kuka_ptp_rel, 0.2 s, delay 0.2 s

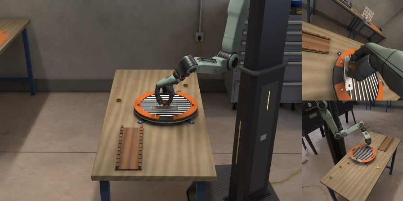R joints -102 7 102 -37 -98 69, 94 479 125, 1 0 -100, 91 42 0, 22, tips 19 35 148, 31 75 150, 8 77 149, -13 52 68. Torso joints 803. Base. Camera -1507 1653 1140, 74 -50 -45, -56 -83 0

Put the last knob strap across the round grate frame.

PTP_REL {A1 -0.03, A2 -0.01, A3 -0.04, A4 0.00, A5 0.02, A6 0.06}
GRIP(7.6)
